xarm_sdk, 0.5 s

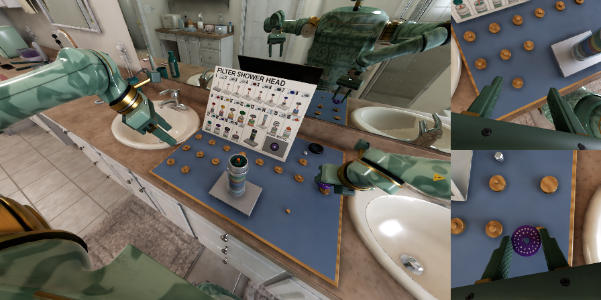R 542 -147 74, 47 9 -88, 17 -98 0, 39. L 408 332 207, 35 -32 -88, -66 -75 1, 64. Base. Camera 157 34 493, 64 29 -71, 42 -91 0
right.set_servo_cartesian([542.4, -147.2, 74.0, -179.8, -28.5, 10.0])
right.set_gripper_position(305)
left.set_servo_cartesian([408.4, 332.4, 207.1, 179.6, -28.3, -40.9])
left.set_gripper_position(494)
base.move(0.0, 0.0, 0.0)

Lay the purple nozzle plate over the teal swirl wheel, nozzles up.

right.set_servo_cartesian([499.7, -60.2, 143.5, -180.0, -28.5, 18.5])
right.set_gripper_position(277)
left.set_servo_cartesian([408.5, 332.6, 206.9, 179.6, -28.3, -40.9])
